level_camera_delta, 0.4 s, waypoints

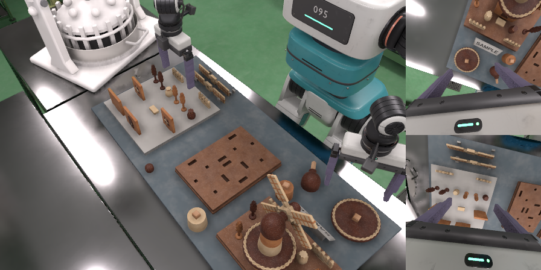R -130 816 949, 0 100 0, 62 0 -78, 128. L 330 817 498, 1 100 0, -93 1 36, 128. Base. Camera 997, -5 77 64, 100 6 0

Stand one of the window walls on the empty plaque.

R500500500 L500500500 B540500500
